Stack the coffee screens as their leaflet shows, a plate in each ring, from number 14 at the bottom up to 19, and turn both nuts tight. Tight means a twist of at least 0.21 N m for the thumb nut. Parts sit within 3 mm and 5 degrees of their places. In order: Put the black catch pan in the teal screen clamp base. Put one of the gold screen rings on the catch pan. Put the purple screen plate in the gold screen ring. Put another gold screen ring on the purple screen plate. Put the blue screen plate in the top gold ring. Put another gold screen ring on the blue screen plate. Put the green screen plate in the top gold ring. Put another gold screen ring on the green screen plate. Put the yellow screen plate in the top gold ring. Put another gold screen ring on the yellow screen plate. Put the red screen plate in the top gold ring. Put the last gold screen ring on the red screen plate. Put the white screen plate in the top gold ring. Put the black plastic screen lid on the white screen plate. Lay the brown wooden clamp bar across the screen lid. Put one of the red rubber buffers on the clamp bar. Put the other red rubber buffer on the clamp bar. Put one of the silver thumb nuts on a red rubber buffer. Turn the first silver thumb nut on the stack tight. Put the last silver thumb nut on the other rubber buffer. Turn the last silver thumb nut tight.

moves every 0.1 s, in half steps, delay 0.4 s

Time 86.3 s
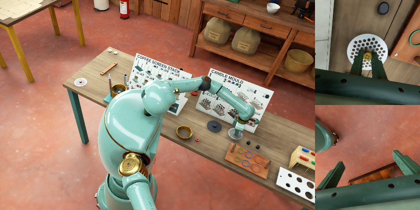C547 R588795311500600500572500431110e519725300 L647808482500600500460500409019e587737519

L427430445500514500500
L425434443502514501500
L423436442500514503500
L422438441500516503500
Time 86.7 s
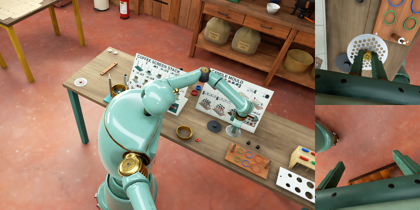C547 R588795311500600500572500431110e519724300 L635790472500600500452500412019e585725522

L422440441499516502500
L420442440499516502500
L420440440502516501500
L423442442502514501500
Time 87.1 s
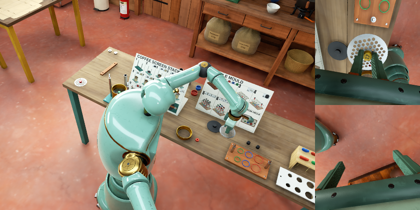C547 R588795311500600500572500431110e519724300 L620776460501600500443500418019e583715521

L436452449499512502500
L449462462499510502500
L471478479
hold
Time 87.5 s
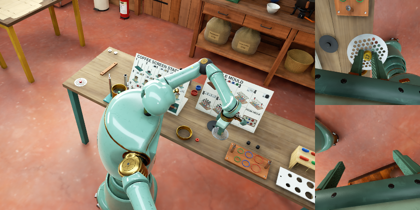C547 R588795311500600500572500431110e519724300 L604763447501600500434500425019e581705515

hold
hold
hold
B498501505
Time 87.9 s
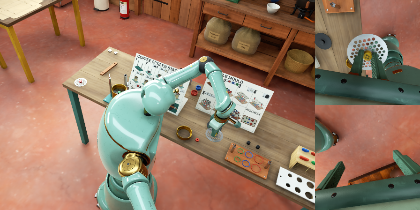C547 R588795311500600500572500431110e519724300 L594755439500600500429500430019e580698509

B494503513
B490506522
B485509532
B481511541
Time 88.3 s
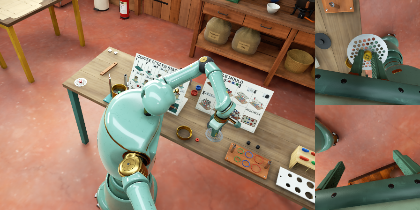C547 R588795311500600500572500431110e519724300 L594755439500600500429500430019e580698509

B477512548
L497498500 B474514556
B471516563
B467517569
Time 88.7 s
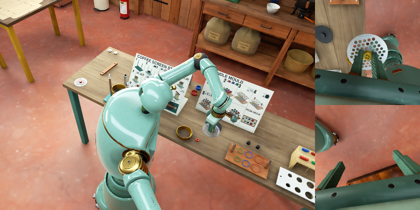C547 R592795318500600500576500435110e523724306 L591755446500600500432500426019e571698518

B464518575
B463519578
B463519579
B461519581
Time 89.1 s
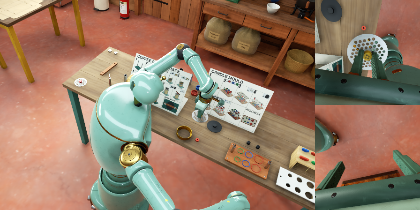C547 R600795347500600500586500449110e534724322 L577755473500600500446500416019e547698539

B460520583
B461520582
B462520581
B464519577
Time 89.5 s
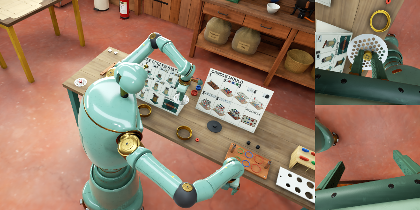C547 R602795387500600500595500470110e544724347 L551755504500600500467500406019e507698561

B466517572
B467516568
B470516562
B475514554
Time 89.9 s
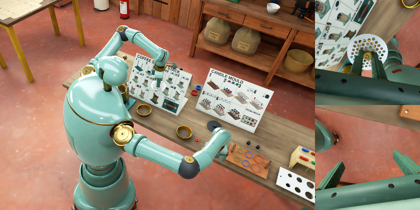C547 R595795429500600500600500494110e549724376 L516755530500600500491500400019e460698575

B479512547
B482510539
B486508530
B490506521
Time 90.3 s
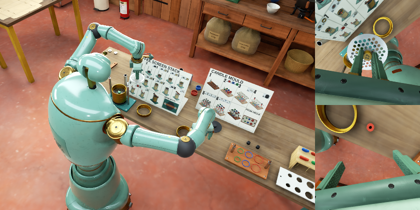C547 R581795461500600500599500514110e547724400 L484755544500600500511500401019e420698577

B495503511
hold
hold
hold
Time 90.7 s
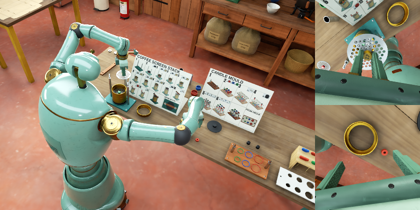C547 R570795478500600500597500526110e544724413 L464755549500600500523500403019e396698574

hold
R492524504500498500500 L487514497500498500500
R488550509500496500500 L480532497
R487558510500496500500 L481556498500498500500
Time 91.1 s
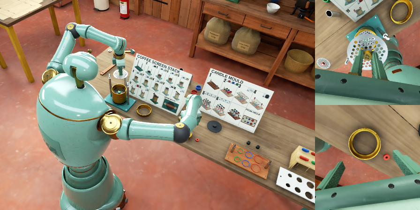C547 R569795481500600500596500528110e543724415 L461755550500600500525500403019e393698573

R488548509 L486578499
R492530504501498498500 L491590498
L496586499
R498500499 L498570499
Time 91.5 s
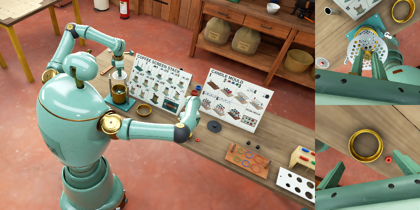C547 R568800482500600499596500529110e543726417 L459759550500600500526500403019e391700574

L498552499
L498528499
hold
hold
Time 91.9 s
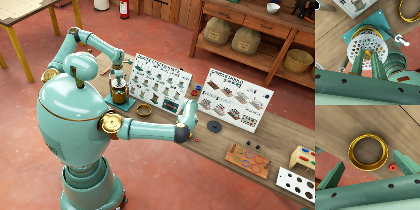C547 R566807483500600500595500531110e544729418 L457777550499600500527500404019e392710579

hold
hold
hold
hold
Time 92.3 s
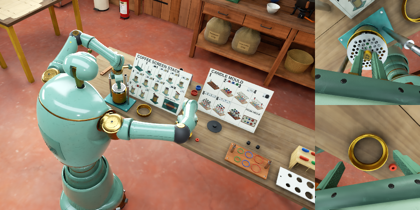C547 R566807483500600500595500531110e544729418 L457784549500600500527500404019e393714580

L497498500
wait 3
R501520498 L500514500
R503540500 L500528503
R503544500 L500530503
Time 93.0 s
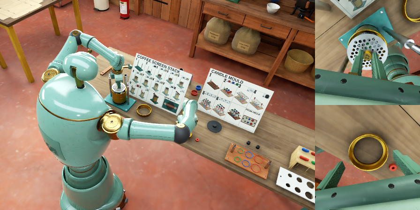C547 R566807483501600500595500531110e544729418 L456784550500600500527500404019e393714580

R500534500 L500526500
R498522499 L498524499
R498510499 L498522499
L498512499
